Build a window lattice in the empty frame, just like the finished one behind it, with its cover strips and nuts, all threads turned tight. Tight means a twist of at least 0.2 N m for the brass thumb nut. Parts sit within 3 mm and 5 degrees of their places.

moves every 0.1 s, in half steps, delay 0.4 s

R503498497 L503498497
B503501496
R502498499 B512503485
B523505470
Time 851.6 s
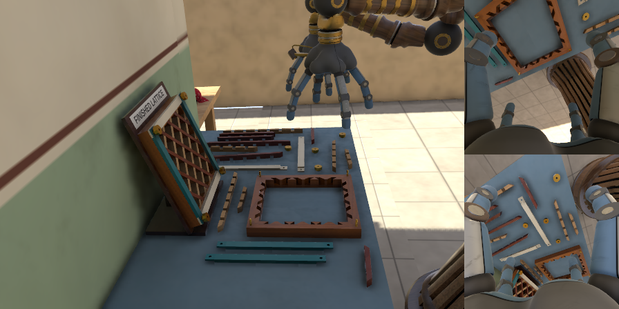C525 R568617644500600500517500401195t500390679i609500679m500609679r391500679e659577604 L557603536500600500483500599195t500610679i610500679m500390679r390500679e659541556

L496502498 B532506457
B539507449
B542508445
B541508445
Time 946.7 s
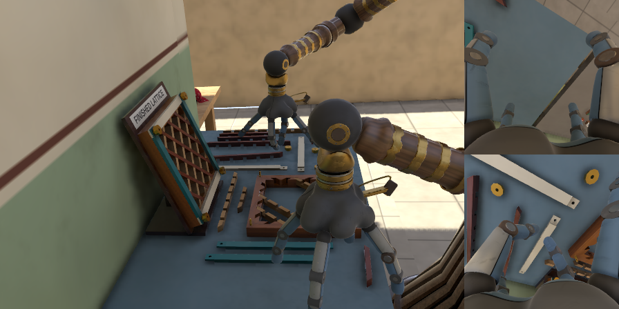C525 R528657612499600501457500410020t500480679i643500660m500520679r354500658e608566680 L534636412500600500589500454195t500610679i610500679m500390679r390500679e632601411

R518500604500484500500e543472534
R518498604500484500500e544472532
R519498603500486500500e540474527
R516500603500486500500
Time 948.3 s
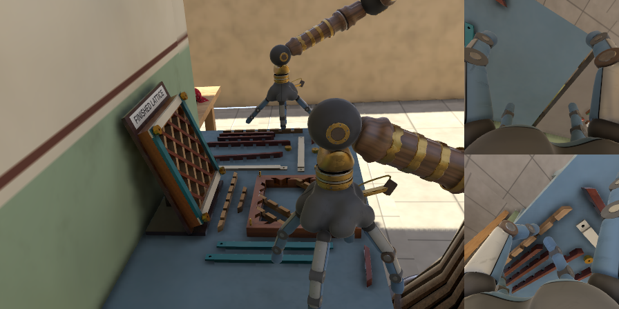C525 R538667678500600500485500401020t500480679i643500660m500520679r354500658e633556696 L534635412500600500589500454195t500610679i610500679m500390679r390500679e632601411

R502522499t500505500m500495500
R500512500t500505500m500495500
Rt500505500m500495500
Rt500501499m500498499
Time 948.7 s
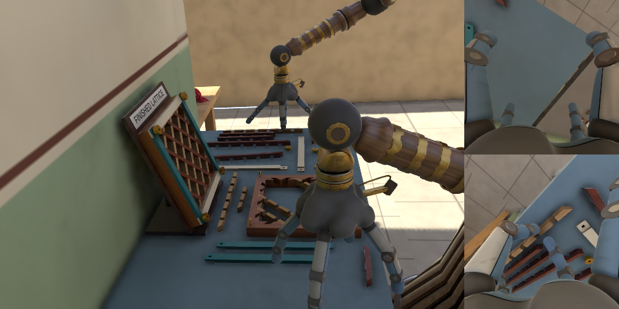C525 R539670679500600500485500401016t500482679i643500660m500518679r354500658e632558695 L534635412500600500589500454195t500610679i610500679m500390679r390500679e632601411

Rt500503497i502500498m500493495r503500502
Rt500506495i498500502m500489492r508500506
Rt500508495i502500498m500488493r498500498
Ri502500498r498500498
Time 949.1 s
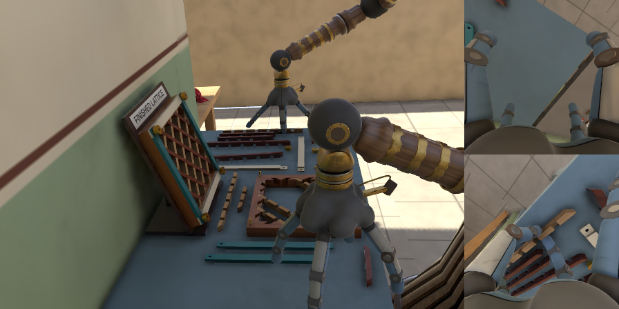C525 R538672679500600500485500401009t500487680i642500661m500515680r354500658e632559694 L534635412500600500589500454195t500610679i610500679m500390679r390500679e632601411

Rr498500498
Ri502500498r498500498
Rr499500498
Ri502500498r499500499
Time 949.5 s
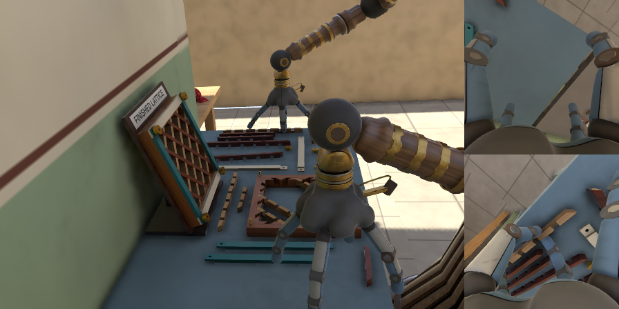C525 R538672679500600500485500401007t500487678i641500662m500514678r357500660e632559694 L534635412500600500589500454195t500610679i610500679m500390679r390500679e632601411

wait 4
R503498503
R503498507
R504498512
R504500515
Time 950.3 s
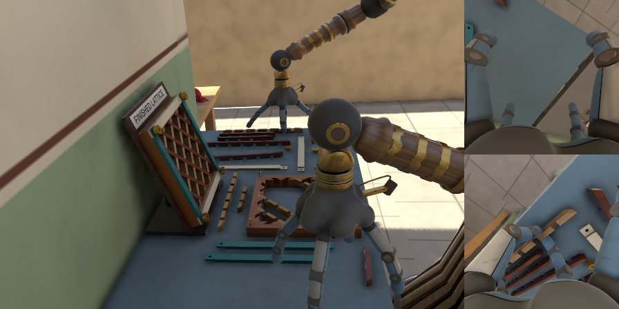C525 R538672679500600500485500401007t500487678i645500658m500514678r355500657e632559694 L534635412500600500589500454195t500610679i610500679m500390679r390500679e632601411

R503500513
R502498509
hold
hold
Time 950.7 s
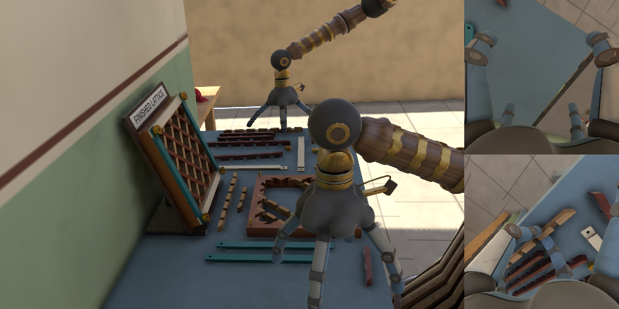C525 R539672681500600500485500401007t500487678i645500658m500514678r355500657e633559695 L534635412500600500589500454195t500610679i610500679m500390679r390500679e632601411

hold
Rt500504498i501500499m500494497
Rt500499500i500499500m500499500
Ri500500501m500501500
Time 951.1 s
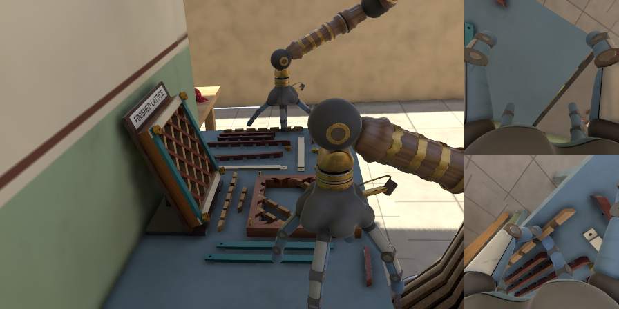C525 R539672682500600500485500401007t500487678i645500658m500514678r355500657e633559695 L534635412500600500589500454195t500610679i610500679m500390679r390500679e632601411

Rt500499500m500502500
Rt500498499m500502499
Rt500497499m500503499
Rt500497500m500503500
Rt500497501i500500499
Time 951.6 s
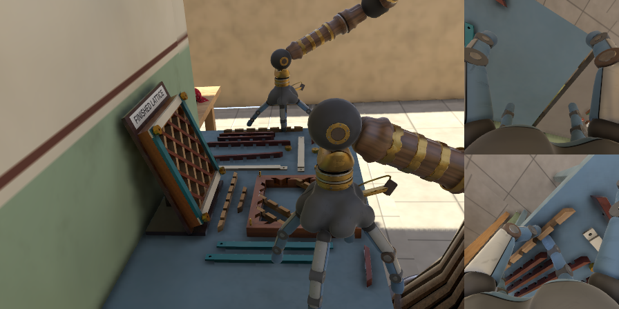C525 R539672682500600500485500401011t500485679i645500658m500515679r355500657e633559695 L534635412500600500589500454195t500610679i610500679m500390679r390500679e632601411

Ri501500499m500502501r499500500
Rm500502501
Rt500499500
hold
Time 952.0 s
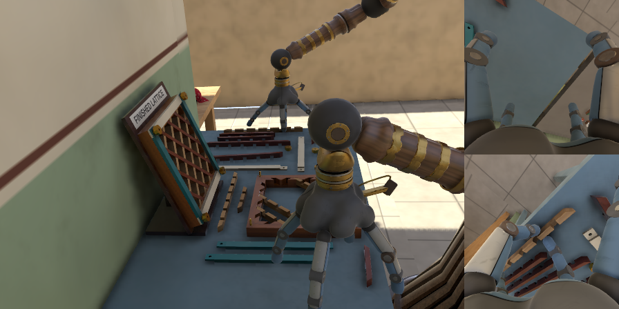C525 R539672682500600500485500401017t500482678i644500659m500518678r355500657e633559695 L534635412500600500589500454195t500610679i610500679m500390679r390500679e632601411

R502498499
R502494499
R502482499
R500464500
R498456501500516500500
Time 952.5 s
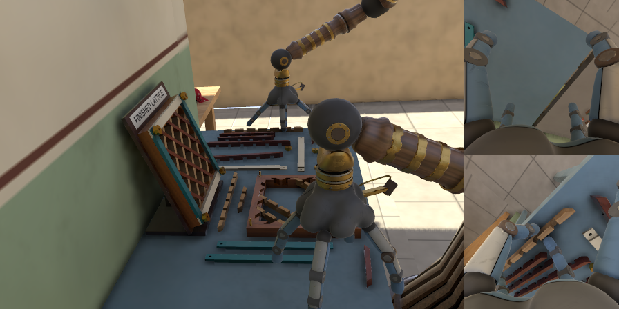C525 R539672682500600500485500401020t500480678i646500658m500520679r354500657e633559695 L534635412500600500589500454195t500610679i610500679m500390679r390500679e632601411

R494456502500546500500e502490506
R490464500500570500500
R486474501500582500500
R486482501500586500500e492516491
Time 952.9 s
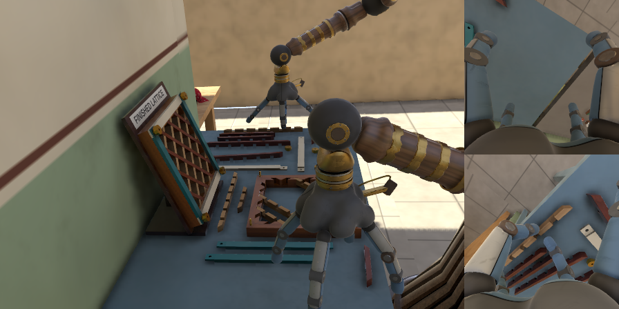C525 R538665682500600500480500402020t500480678i646500658m500520679r354500657e634556696 L534635412500600500589500454195t500610679i610500679m500390679r390500679e632601411

R483484504500586500500
R480486504500586500500
R477490500500586500500
R477494500500586500500e482520484
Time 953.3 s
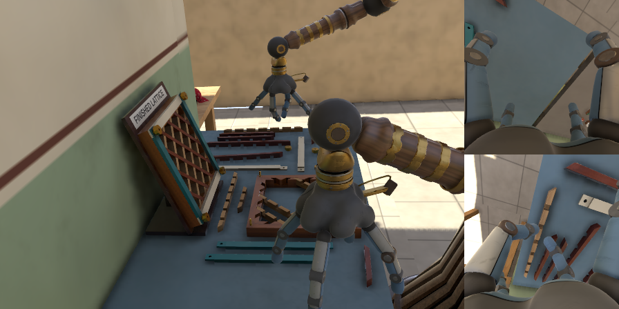C525 R535659683500600500428500431020t500480678i646500658m500520679r354500657e634558695 L534635412500600500589500454195t500610679i610500679m500390679r390500679e632601411

R478496502500586500500e479518484
R477498503503586500500e479522481
R477500503503586500500e478524479
R477500503501584502500e480524478
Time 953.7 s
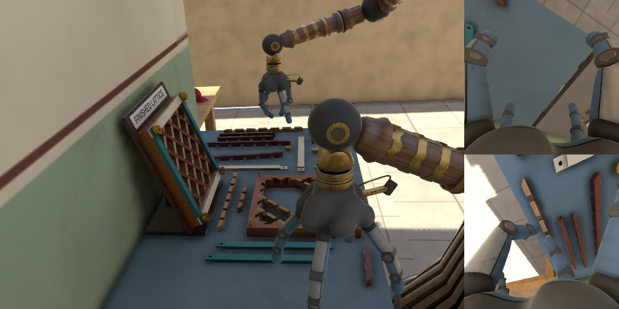C525 R530657683500600499400500491020t500480678i646500658m500520679r354500657e631563692 L534635412500600500589500454195t500610679i610500679m500390679r390500679e632601411

R477504503500584500500e478524476
R477506503500586500500e478524476
R478510502501586502500e481524477
R481512502501584502500e483524475
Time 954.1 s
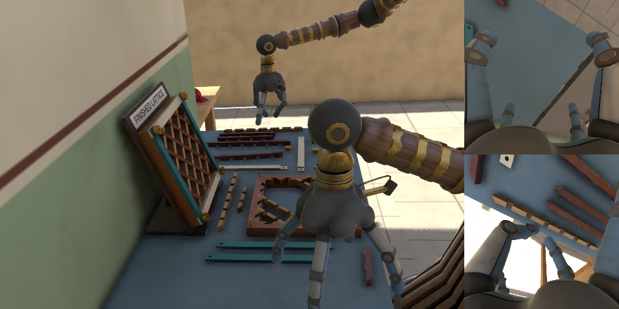C525 R525657684500600500416500554020t500480678i646500658m500520679r354500657e627568688 L534635412500600500589500454195t500610679i610500679m500390679r390500679e632601411

R486516501501582502500e484524474
R487520500501574502500e485522476
R490526500501560502500
R493528501501538502500
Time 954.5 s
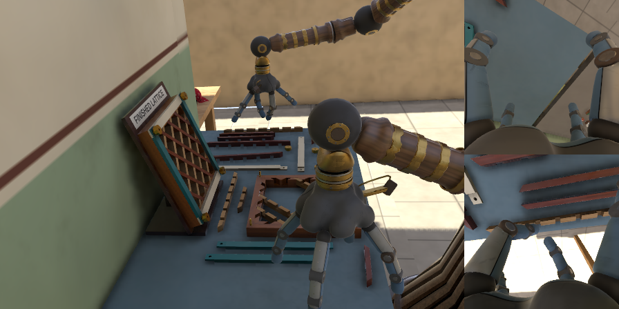C525 R520659685500600499468501595020t500480678i646500658m500520679r354500657e622574682 L534635412500600500589500454195t500610679i610500679m500390679r390500679e632601411

R497524500501516502500
R500516500
hold
hold
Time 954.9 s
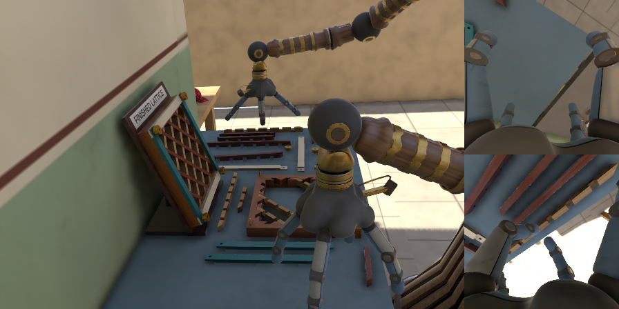C525 R517665685500600500513500599020t500480678i646500658m500520679r354500657e619578677 L534635412500600500589500454195t500610679i610500679m500390679r390500679e632601411

hold
R502514499500498500500t500504500m500495500
R502526496500496500500
R502522496t500504500m500495500
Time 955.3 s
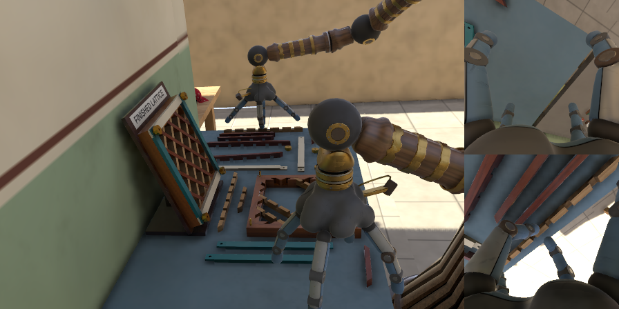C525 R517667685500600500515500599020t500480678i646500658m500520679r354500657e619579676 L534635412500600500589500454195t500610679i610500679m500390679r390500679e632601411

R503510500t500504501m500494500
Rt500504501m500494500
R503500500t500503500m500499499
Rt500505496i498500502m500491494r502500502
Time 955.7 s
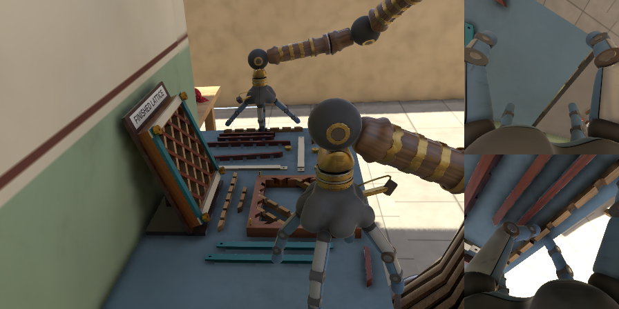C525 R516671685500600500513500599012t500484679i646500658m500516679r354500657e618580675 L534635412500600500589500454195t500610679i610500679m500390679r390500679e632601411

Rt500510492i493500506m500484489r507500506
Rt500514491i492500506m500478486r507500506
Rt500513492i492500506r508500506
Ri503500497m500480488r497500497
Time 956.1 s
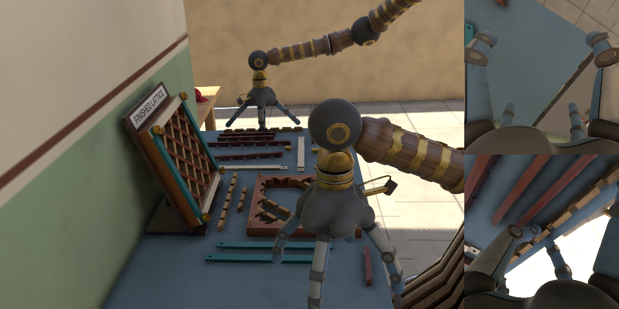C525 R517672685500600500513500599008t500486679i646500658m500514679r354500658e619581675 L534635412500600500589500454195t500610679i610500679m500390679r390500679e632601411

Ri503500497r497500497
Rr497500497
Ri503500497r497500497
hold
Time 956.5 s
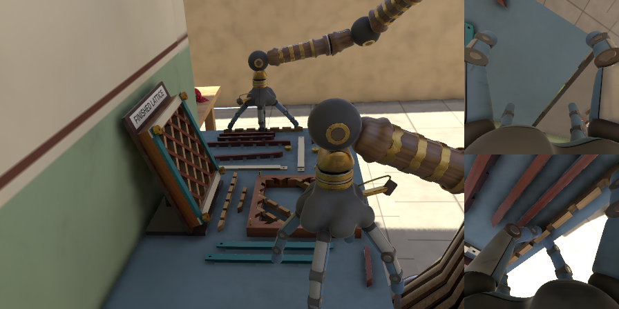C525 R517672685500600500513500599006t500487678i638500664m500513678r362500664e619581675 L534635412500600500589500454195t500610679i610500679m500390679r390500679e632601411

Ri502500498
hold
hold
hold
hold
